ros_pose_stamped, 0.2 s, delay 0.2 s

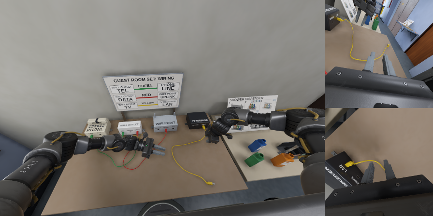R 493 -370 927, 19 0 -98, -95 25 -19, 28. L 417 -43 965, -25 -93 -26, -96 21 17, 23. Base. Camera 131 -9 1621, 71 -7 -70, -10 -99 0
right_pose: {position: {x: 0.4931, y: -0.3695, z: 0.9268}, orientation: {x: -0.608, y: 0.788, z: -0.059, w: 0.077}}
right_gripper: {position: 0.0280}
left_pose: {position: {x: 0.4174, y: -0.0431, z: 0.9651}, orientation: {x: 0.538, y: -0.582, z: 0.326, w: 0.515}}
left_gripper: {position: 0.0230}
base: {forward: 0.0000, left: 0.0000, turn_left: 0.000}

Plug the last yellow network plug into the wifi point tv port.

right_pose: {position: {x: 0.4288, y: -0.3510, z: 0.9258}, orientation: {x: -0.875, y: 0.479, z: -0.060, w: 0.034}}
left_pose: {position: {x: 0.4182, y: -0.0432, z: 0.9653}, orientation: {x: 0.485, y: -0.626, z: 0.371, w: 0.485}}
